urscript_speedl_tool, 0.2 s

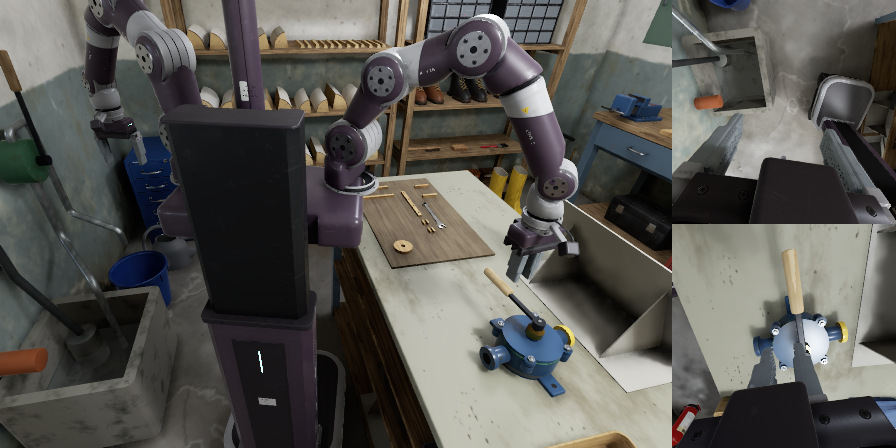R 405 510 573, 1 100 -1, 95 -1 30, 24. L -626 453 995, 0 100 0, 100 0 -8, 94. Base. Camera 716, 1 56 83, 100 -2 0

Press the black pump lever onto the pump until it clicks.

speedl(in_tool([0.108, -0.108, -0.058, 0.00, 0.00, 0.00]), a=5) # right
rq_move(190) # right
speedl(in_tool([0.001, -0.003, 0.002, 0.00, 0.00, 0.00]), a=5) # left
rq_move(0) # left
set_base([0.000, 0.000, 0.00])
